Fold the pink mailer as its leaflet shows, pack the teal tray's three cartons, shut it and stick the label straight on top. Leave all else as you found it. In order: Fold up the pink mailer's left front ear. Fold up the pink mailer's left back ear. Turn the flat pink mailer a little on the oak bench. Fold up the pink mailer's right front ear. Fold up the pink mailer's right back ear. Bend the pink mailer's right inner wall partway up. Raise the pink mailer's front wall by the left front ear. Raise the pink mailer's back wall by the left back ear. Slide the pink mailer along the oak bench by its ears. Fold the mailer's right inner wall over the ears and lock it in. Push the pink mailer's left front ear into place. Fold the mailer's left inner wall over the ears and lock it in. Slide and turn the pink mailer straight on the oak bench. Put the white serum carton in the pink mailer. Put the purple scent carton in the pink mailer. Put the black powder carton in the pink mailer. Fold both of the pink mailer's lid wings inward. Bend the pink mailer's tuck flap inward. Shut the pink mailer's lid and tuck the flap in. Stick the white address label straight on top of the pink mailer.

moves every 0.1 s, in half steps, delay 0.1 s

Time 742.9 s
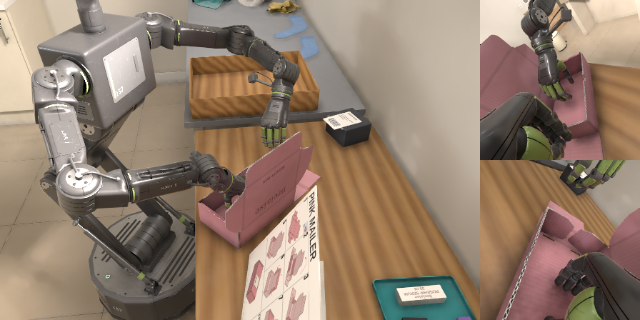C539 R495712454500600500583500555044t515517624i521577625m504576625r487576622l472579609e409650408 L521689499498599489535511593000t510459619i523450625m503449625r488449622l473447609e497642590

L547512549497500505500t500495499i499504499m501503499e497508505
L530506531496498502500t502480491i498512494m501507496
L511500512t504468482i497519490m501511494
L501498503t502477487i497511494m501510495
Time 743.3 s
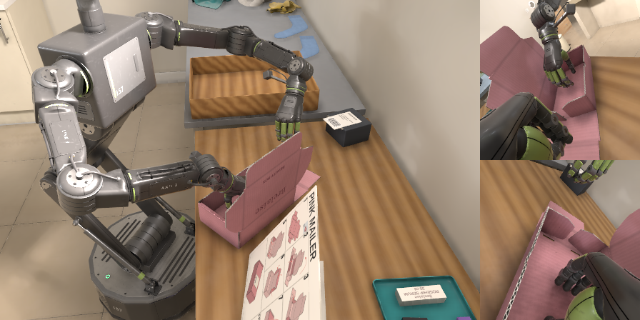C539 R495713454500600500583500555044t515517624i521577625m504576625r487576622l472579609e409650408 L530691508495599486534515593000t510454618i522458622m503448626r488449622l473447609e496644593

Lt502488494i499501500m502509496
Lt501500500i501495502m504509496
Lt500508504i502493503m502507497
R498498499 Lt500511505i502492503m501506497
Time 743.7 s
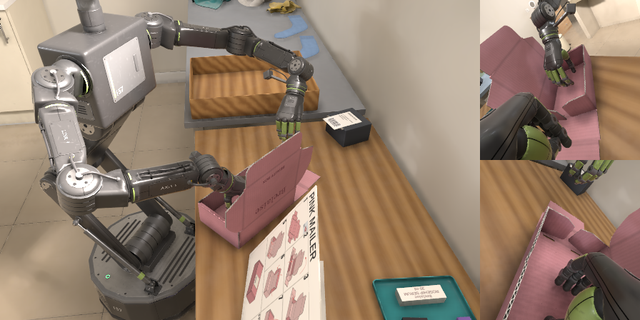C539 R495713454500600500583500555044t515517624i521577625m504576625r487576622l472579609e409650408 L530691508495599486534515593000t509450616i520459621m504446627r488449622l473447609e496644593

L497498498m500505497
R498498499 Li501495502
hold
hold
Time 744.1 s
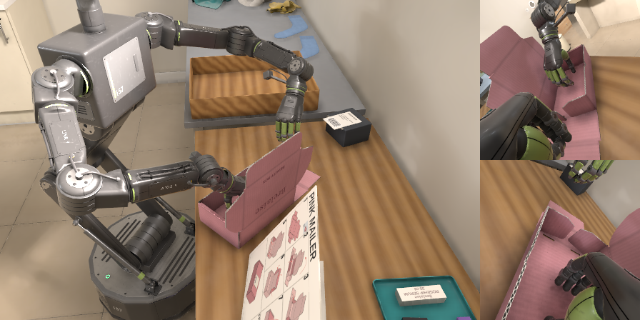C539 R495713453500600500583500555044t515517624i521577625m504576625r487576622l472579609e409650408 L530691508495599486534515593000t510458620i522451625m504449626r488449622l473447609e496644593

Li499500500
Lt499500500
Lt499507502i500492502m500503498r500500499
Lt497519504i500475505m502512484r502508491l502503498
Lt497539503i498457502m502513465r503517472l508514485
Lt498542500i495456497m503505457r502512455l509518466
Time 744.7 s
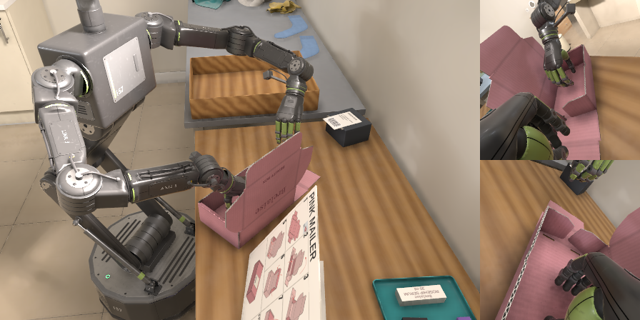C539 R495713453500600500583500555044t515517624i521577625m504576625r487576622l472579609e409650408 L530691508495599486534515593011t508472624i522434629m505458615r489455615l474450607e496644593

Lt503536497i496474496m500496468r501502460l504509460
Lt505520497i496484496r500495479l499499469
Lt505507499m500497495r500497493
Lt503502500
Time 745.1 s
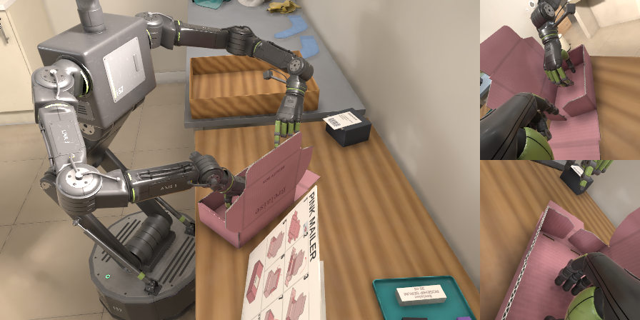C539 R495713453500600500583500555044t515517624i521577625m504576625r487576622l472579609e409650408 L530691508495599486534515593071t510513622i516397624m506457575r491462570l479462563e496644593

Lt502500500r499498497l500500498
hold
Lr500499499l500500499
R497504501 Lt501488502i499516501r500500499
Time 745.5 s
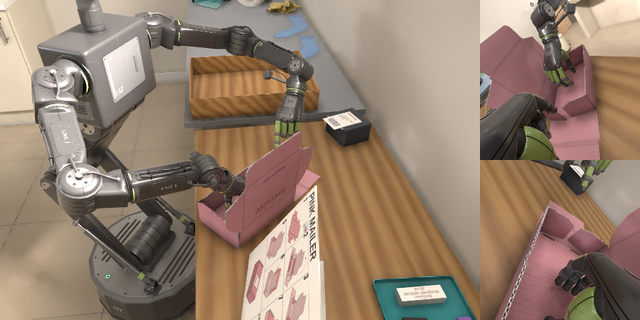C539 R495713453500600500583500555044t515517624i521577625m504576625r487576622l472579609e409650408 L530691508495599486534515593074t513514622i516394624m506456574r490460567l479461560e496644593

R498516499 Lt501485502i499517499
R498524499 Lt501486501i500514495
R499522502 Lt501492501i501514483
R499514502 Lt501497499
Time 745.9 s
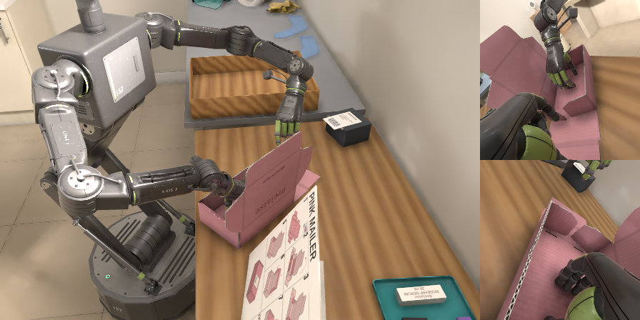C539 R495716453500600500583500555044t515517624i521576625m504576625r487576622l472579609e409651408 L530691508495599486534515593047t514498627i515414621m506456574r490460566l479461560e496644593

R496512500 Lt501499497i500503492
L500498500t501494492i500501497
Rm501501501 Lt501489484
Rt501502501 Lt501489486i500500499
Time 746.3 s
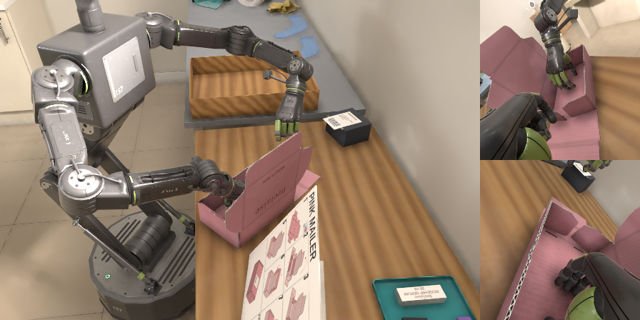C539 R495716453500600500583500555044t515516624i521575625m504576625r487576622l472579609e409652409 L530691508495599486534515593037t516492620i516422608m506456574r490460566l479461560e496644593

Lt500493499i501506498m500500499r500499499l500500499
R494512501500498500500i499502501 L499500502t499503503i500500501m499500500r500499500l500500499
R496512507500488500500t500502500i500501500 L503516507t499501498i500501500l501500500
R496512514500476500500i500499500 L509536513t500493495i501505499m500500498r500500499l500500499
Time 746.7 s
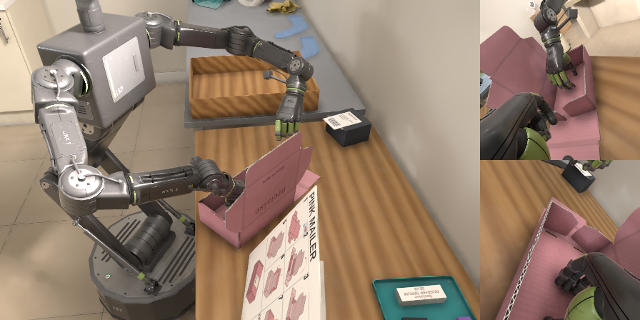C539 R495716453500600500583500556045t515516625i521577626m504576625r487576622l472579609e409652409 L530691508495599486534515593030t516485614i516425608m506456574r490460566l479461559e496644593

R497512519502468501500 L514554518t500500496i500498500m501500500r500500501l500500501
R497512519502468501500t500505499m500502500 L518564523t500501497
R496512514500480500500i500501500 L517558522r500500501l500500501
Rt499506499 L511542516
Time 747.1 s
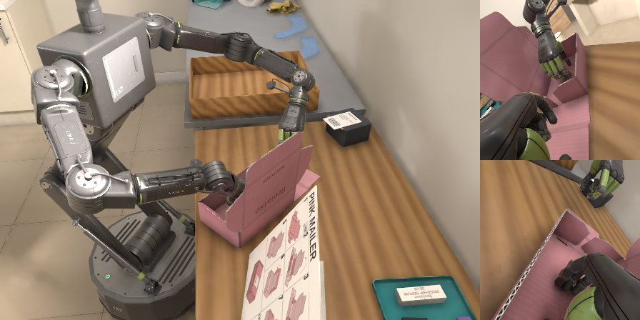C539 R496716456500600500569500572046t515514625i521574625m504576625r487576622l472579609e413652411 L533704513495599487534515593029t516484608i516423608m507456574r490460566l479461560e495650592

Rt499506500 L505522508
R494512506502498501500t499506500i501503501m499502501 L501506503
R495512504i501504501 Lt500499499
Rt500506500
